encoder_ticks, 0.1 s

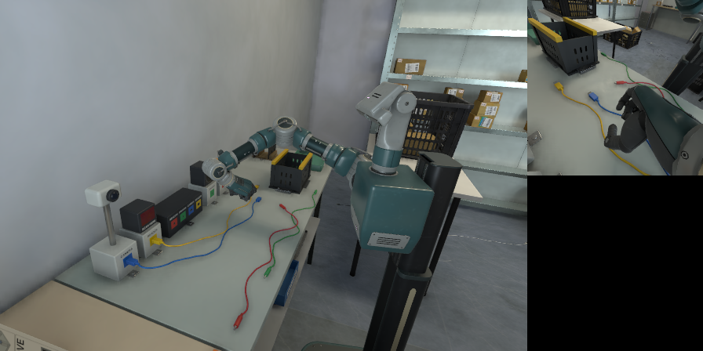R joints 109 28 -126 79 -69 114 40, 513 -250 72, 9 -48 -88, -98 -19 1, 18, tips 17 24 106, 17 70 108, 6 43 74, -10 40 66, -21 39 59. Torso joints 657. Base. Camera 326 812 630, 9 -92 -39, -99 -12 5
3283,2362,616,2947,1266,3344,2508,18,17,24,106,17,70,108,6,43,74,-10,40,66,-21,39,59,657,0,0,2048

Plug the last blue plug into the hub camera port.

3275,2415,608,2947,1297,3336,2571,18,17,24,107,17,70,108,6,43,74,-10,40,66,-21,39,59,657,0,0,2048
